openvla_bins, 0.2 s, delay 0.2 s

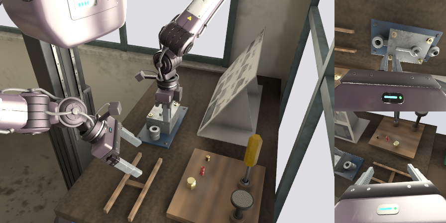R -82 118 723, 68 55 48, 9 60 -80, 98. L 0 16 927, 0 80 60, 27 -58 77, 12. Base. Camera 1463, 0 -80 -60

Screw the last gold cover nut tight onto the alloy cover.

128 128 128 128 128 128 228 128 128 128 128 128 128 63 128 128 128
